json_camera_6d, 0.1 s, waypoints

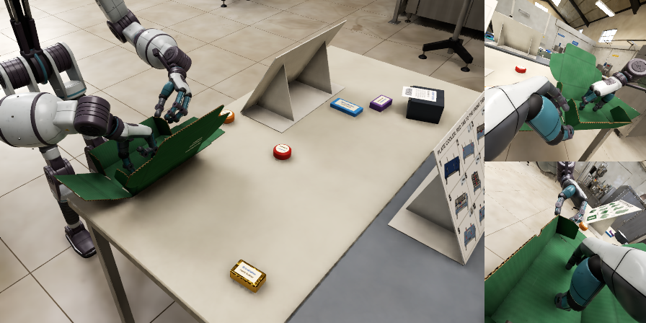R -304 2 1256, 10 82 57, 63 -49 60, 40, tips 21 16 153, 21 99 154, 8 54 91. L -263 -159 1387, -46 87 -20, -77 -27 58, 33, tips 21 -29 153, 30 -85 154, 6 -81 154. Base. Camera 1618, 0 -77 -63
{"right": {"position": [-0.304, 0.002, 1.256], "rotation": [-0.767, -0.303, 0.565, 0.634, -0.492, 0.596], "gripper": 0.040, "thumb": [0.021, 0.016, 0.153], "index": [0.021, 0.099, 0.154], "middle": [0.008, 0.054, 0.091]}, "left": {"position": [-0.263, -0.159, 1.387], "rotation": [-0.450, -0.422, -0.787, -0.767, -0.268, 0.582], "gripper": 0.033, "thumb": [0.021, -0.029, 0.153], "index": [0.030, -0.085, 0.154], "middle": [0.006, -0.081, 0.154]}, "base": [0.000, 0.000, 0.000]}

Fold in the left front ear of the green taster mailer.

{"right": {"position": [-0.305, 0.009, 1.260], "rotation": [-0.768, -0.306, 0.562, 0.634, -0.488, 0.601], "gripper": 0.043, "thumb": [0.021, 0.014, 0.153], "index": [0.022, 0.101, 0.155], "middle": [0.009, 0.054, 0.091]}, "left": {"position": [-0.209, -0.184, 1.356], "rotation": [-0.307, -0.528, -0.792, -0.778, -0.340, 0.528], "gripper": 0.054, "thumb": [0.021, -0.019, 0.153], "index": [0.030, -0.096, 0.154], "middle": [0.006, -0.096, 0.154]}, "base": [0.000, 0.001, 0.000]}
